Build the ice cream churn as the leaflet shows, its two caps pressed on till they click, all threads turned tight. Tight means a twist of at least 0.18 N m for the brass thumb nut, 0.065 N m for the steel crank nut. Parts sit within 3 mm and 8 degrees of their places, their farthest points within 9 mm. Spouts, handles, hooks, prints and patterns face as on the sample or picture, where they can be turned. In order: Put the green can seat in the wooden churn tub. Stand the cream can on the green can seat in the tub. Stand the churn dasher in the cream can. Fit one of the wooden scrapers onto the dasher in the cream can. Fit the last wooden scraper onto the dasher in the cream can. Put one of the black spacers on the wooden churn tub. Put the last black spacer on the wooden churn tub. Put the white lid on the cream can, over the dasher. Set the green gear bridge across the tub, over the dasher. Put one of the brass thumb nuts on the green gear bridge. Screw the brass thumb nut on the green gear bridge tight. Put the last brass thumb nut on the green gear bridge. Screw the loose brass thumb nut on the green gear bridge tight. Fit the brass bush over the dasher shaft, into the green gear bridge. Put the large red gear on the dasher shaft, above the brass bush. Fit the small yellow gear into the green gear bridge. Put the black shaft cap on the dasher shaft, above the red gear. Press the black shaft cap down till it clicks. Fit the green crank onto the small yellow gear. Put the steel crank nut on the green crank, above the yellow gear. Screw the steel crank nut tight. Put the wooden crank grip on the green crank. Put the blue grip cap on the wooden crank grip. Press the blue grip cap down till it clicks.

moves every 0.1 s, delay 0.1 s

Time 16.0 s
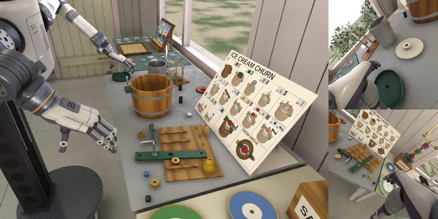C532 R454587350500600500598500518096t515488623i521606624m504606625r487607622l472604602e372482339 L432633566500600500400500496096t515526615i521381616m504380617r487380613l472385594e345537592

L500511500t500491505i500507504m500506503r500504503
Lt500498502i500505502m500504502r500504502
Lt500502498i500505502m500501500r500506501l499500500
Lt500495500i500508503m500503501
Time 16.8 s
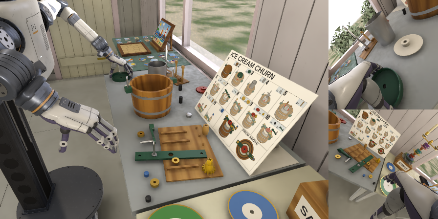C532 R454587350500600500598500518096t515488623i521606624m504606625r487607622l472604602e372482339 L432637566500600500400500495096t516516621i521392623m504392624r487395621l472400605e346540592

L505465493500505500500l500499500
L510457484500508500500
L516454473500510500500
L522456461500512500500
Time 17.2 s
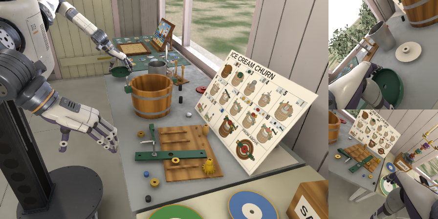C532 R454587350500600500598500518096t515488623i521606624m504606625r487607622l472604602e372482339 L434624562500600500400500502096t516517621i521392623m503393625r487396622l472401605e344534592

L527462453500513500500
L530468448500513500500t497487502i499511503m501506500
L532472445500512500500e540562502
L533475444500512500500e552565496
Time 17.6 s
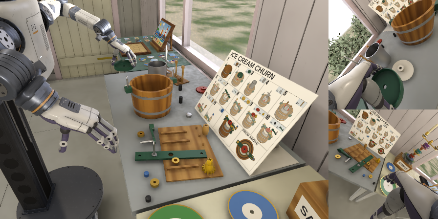C532 R454587350500600500598500518096t515488623i521606624m504606625r487607622l472604602e372482339 L443611547500600501401500517096t516517621i521392623m503393625r487396622l472400605e349544593

L533476443500512500500
L533477443500512500500
L533476444500512500500
L533476443500513500500
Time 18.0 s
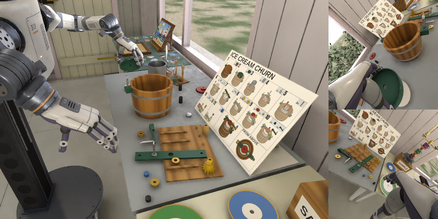C532 R454587350500600500598500518096t515488623i521606624m504606625r487607622l472604602e373482339 L456601523500600501406500534096t516516620i521392623m504393625r487396622l472400605e378571587

L533476443500513500500
L533476443500512499500
L533477443500512499500
L533482442500512499500
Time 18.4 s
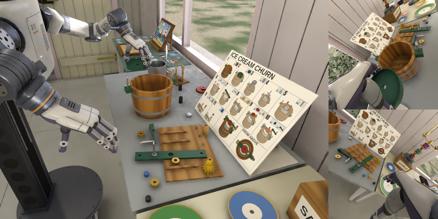C532 R454587350500600500598500518096t515488623i521606624m504606625r487607622l472604602e373482339 L469592502500600501413500549096t515516620i521392623m504393625r487396622l472400605e405576573

L533489442500512500500
L529502448499511500500
L523518460499510499500
L515529475500508499500
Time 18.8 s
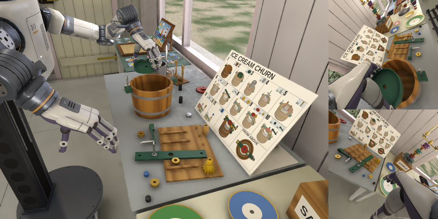C532 R454587350500600500598500518096t515488623i521606624m504606625r487607622l472604602e373482339 L480590481500600501421499562096t515516620i521392623m504393625r487396622l472400605e421577557

L507531488500506499500e499511493
L502523497
Lt497487503i499510503r502503501
hold
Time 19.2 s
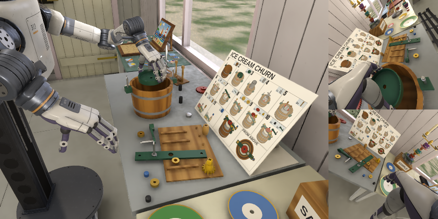C532 R454587350500600500598500518096t515488623i521606624m504606625r487607622l472604602e372482339 L483600476501600501426500567096t515516620i521392623m504393625r487396622l472400605e420580555

hold
L501499500496501502500
L502498500493501504500t500485503i498508503m501506501r500502500
L502499501494501504500
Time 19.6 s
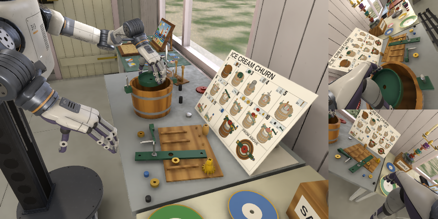C532 R454587350500600500598500518096t515488623i521606624m504606625r487607622l472604602e372482339 L483600476499600498426501568096t514517620i521393624m504393625r488396622l472400605e420581556

L500499501497500502500
Li498510503r501504501
hold
hold
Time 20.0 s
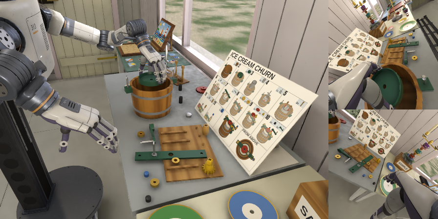C532 R454587350500600500598500518096t515488623i521606624m504606625r487607622l472604602e372482339 L483600476497600494426502568096t515516621i521392623m504393625r488395621l472400605e419581556

L500505500
L500512500501500500500
L500522500
L500529500
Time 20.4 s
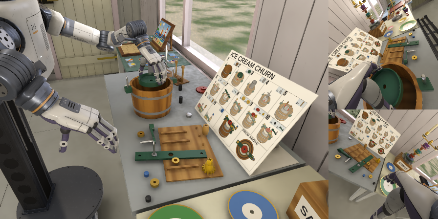C532 R454587350500600500598500518096t515488623i521606624m504606625r487607622l472604602e372482339 L483603476497600494426501568096t515516621i521392623m504393625r488396622l472400605e418583556

L499539500
L499544500
L500545500
L500542500
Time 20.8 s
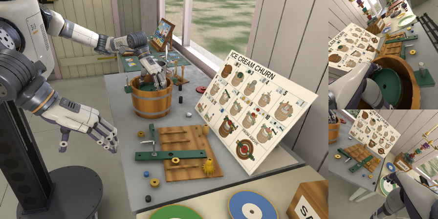C532 R454587350500600500598500518096t515488623i521606624m504606625r487607622l472604602e372482339 L483617476496600495426501568096t515516621i521392623m504393625r488396622l472400605e414589555

L500534500
R500500500 L500526500
L500517500
L500511500
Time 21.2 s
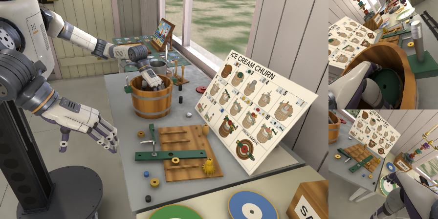C532 R454587350500600500598500518096t515488623i521606624m504606625r487607622l472604602e373482339 L484630476497600495426501568096t515516621i521392623m504393625r488396622l472400605e411593554

L499508499
L500507499
hold
L500501500
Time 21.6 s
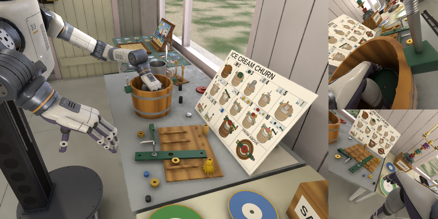C532 R454587350500600500598500518096t515488623i521606624m504606625r487607622l472604602e373482339 L483633476497600494426501568096t515516621i521392623m504393625r488396622l472400605e410595553

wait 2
Lt499493502i499504502m500504501r500502501
Lt499500500i500499500m500500501r500500501
Lt500502499i500497499m500498499r500498500l500498499
Lt500503498i500495498m500496498r500496499l500497498
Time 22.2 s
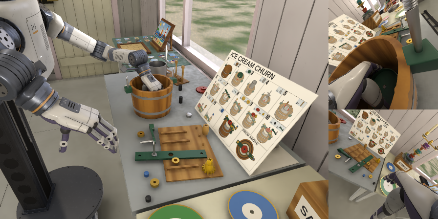C532 R454587350500600500598500518096t515488623i521606624m504606625r487607622l472604602e373482339 L483633476497600494426501568096t515518620i521390623m504391625r487394622l472400605e410595554

Lm500497497
Li500497498m500497498r500497498l500497498
Lt500499501m500497498r500494496l500492495
Lt500499501l500492495
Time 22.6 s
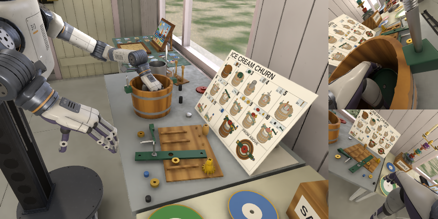C532 R454587350500600500598500518096t515488623i521606624m504606625r487607622l472604602e373482339 L483633476497600495426501568096t515520619i521389622m504387622r487390619l472395601e410595554

L500494500i500498498
L500483500i500497498
L501468500i500497498
L500456500
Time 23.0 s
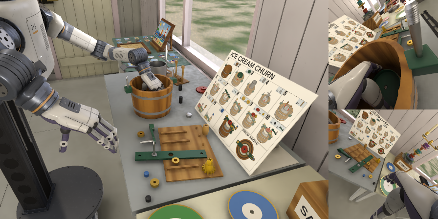C532 R454587350500600500598500518096t515488623i521606624m504606625r487607622l472604602e373482339 L483628476497600495426501568096t515519619i521390623m504386621r487386617l472390598e411593554

L500446500
L500437500e518473505
L500433504t500503498i500491495m500498498r500498499l500497498e519469506
L500434511
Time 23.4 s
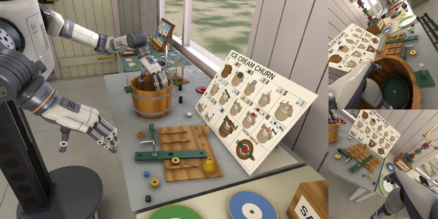C532 R454587350500600500598500518096t515488623i521606624m504606625r487607622l472604602e373482339 L483605476497600495426502568096t515520619i521389622m504386621r487385617l472389597e417583556

L501448526501500500500
L503468546
L503489561502500500500
L504501569
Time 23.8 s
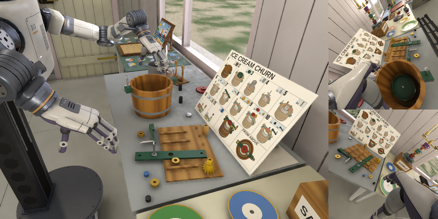C532 R454587350500600500598500518096t515488623i521606624m504606625r487607622l472604602e372482339 L484591491497600496426501567096t515522618i521386620m504384619r487384616l472388596e415576564

L504507569502500499500
L504509568
L504509568502500499500
L504509569502500499500
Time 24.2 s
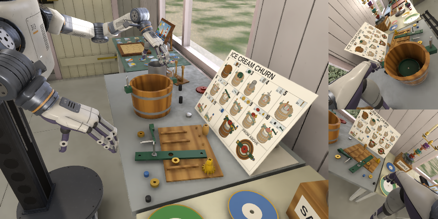C532 R454587350500600500598500518096t515488623i521606624m504606625r487607622l472604602e372482339 L486594517498600498426500568096t515522618i521386620m504384619r487384616l472388596e404574574

L504510565
L503511557501500499500
L502515542501500499500
L501518525
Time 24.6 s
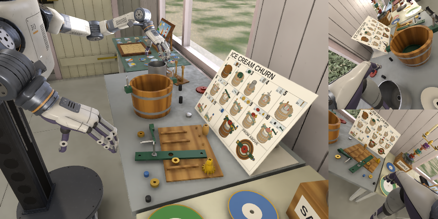C532 R454587350500600500598500518096t515488623i521606624m504606625r487607622l472604602e372482339 L487598539500600499426501568096t515522618i521386620m504384619r487384616l472388596e396573579

L500518512
hold
L500504501
hold
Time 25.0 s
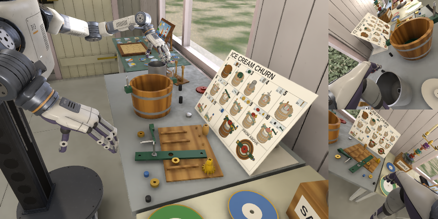C532 R454587350500600500598500518096t515488623i521606624m504606625r487607622l472604602e372482339 L487603542500600500426500568096t515522618i521386620m504384619r487384616l472388596e395574579

hold
L500505498
L501511497501499500500
L501518497
L501522498
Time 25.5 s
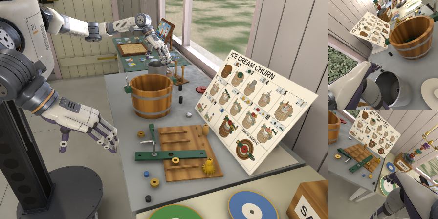C532 R454587350500600500598500518096t515488623i521606624m504606625r487607622l472604602e372482339 L487605542500600500426500567096t515522618i521386620m504384619r487384616l472388596e395575579

L500522500e496505499
L500520500e498504499
L500512501e498501500
hold
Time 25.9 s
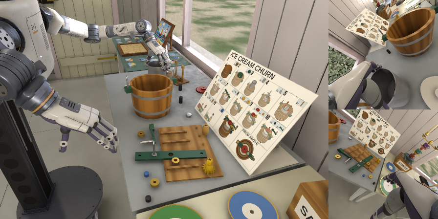C532 R454587350500600500598500518096t515488623i521606624m504606625r487607622l472604602e373482339 L488613541500600501426500567096t515522618i521385620m504384619r487384616l472388596e394577579

Li501496497
Lt500495503i501506502m500505503r500506504l500509507
Lt500488506i500509504m500512506r500512505l500516510
Lr500513504
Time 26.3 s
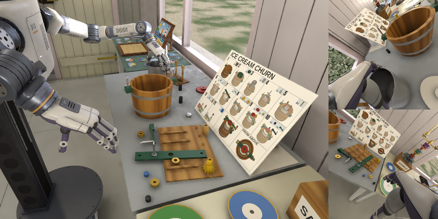C532 R454587350500600500598500518096t515488623i521606624m504606625r487607622l472604602e373481339 L488614541500600501426500567096t515520619i521391623m504389623r487390620l472397603e393577579

Lt500499500m500511503r500511502l500505503
Lt501503498m500511501r500507501l500503501
Lt501492502i500507502m500501500r500502500l500497499
Lt500481506i500508503m500499501
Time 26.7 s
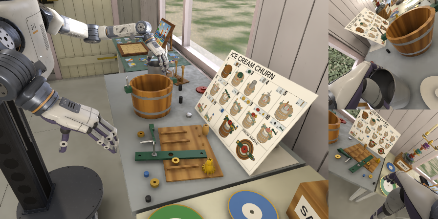C532 R454587350500600500598500518096t515488623i521606624m504606625r487607622l472604602e373481339 L488614541500600501426500567096t515521619i521393624m504401626r487401622l473405607e393577579

Lt500472507i500510503m500502501
Lt500473505i499511503
Lt500477505i499514504
Li499516504m501507500
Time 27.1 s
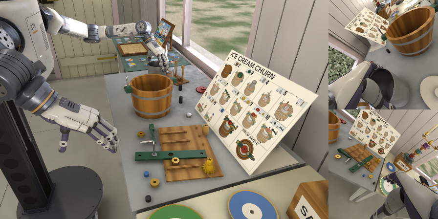C532 R454587350500600500598500518096t515488623i521606624m504606625r487607622l472604602e373481339 L487613541500600501426499567096t515511622i522392623m504397626r487400621l473402606e393577579

Lt500482503i499518505m501509500r500504501
hold
Li499515504
L500497500
L500487500i499515504m500509501r501504501
L500474499
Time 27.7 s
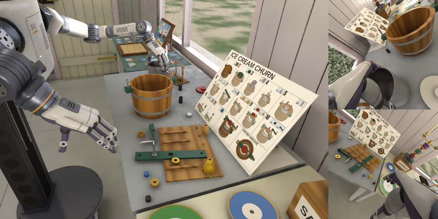C532 R454587350500600500598500518096t515488623i521606624m504606625r487607622l472604602e373482339 L487613541499600501426499567096t516511623i522392623m504396625r487399621l473402605e394577579

L500458497499500499500t498484503i499516505m500511501
L499444493
L499435486t496484503
L499433477
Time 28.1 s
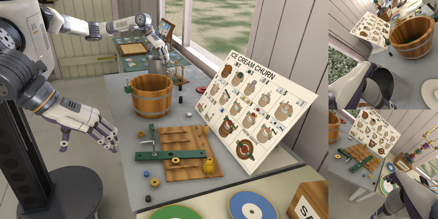C532 R454587350500600500598500518096t515488623i521606624m504606625r487607622l472604602e373481339 L487601541500600501426499567096t517512623i522389622m504396626r488399622l473402605e395573579

L498436465t496481503m500509501r500503500
L497446453
L496458441
L495473434
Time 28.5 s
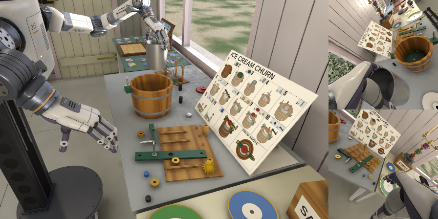C532 R454587350500600500598500518096t515488623i521606624m504606625r487607622l472604602e373481339 L487578529500600500426500567096t515513622i522390623m504396626r487400622l473402605e404566577

L495485430
L495493428501500500500e533496473
L495497428e533495470
L495499432
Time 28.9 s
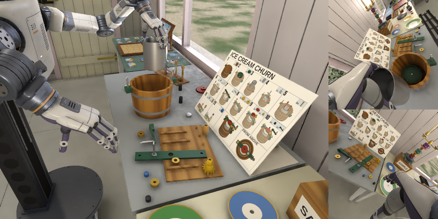C532 R454587350500600500598500518096t515488623i521606624m504606625r487607622l472604602e373481339 L485571503500600501426499567096t515513622i522390623m504396626r487399621l473402605e417564568

L496501439t498483503r501504501
L497506452
L498511469
L498513484
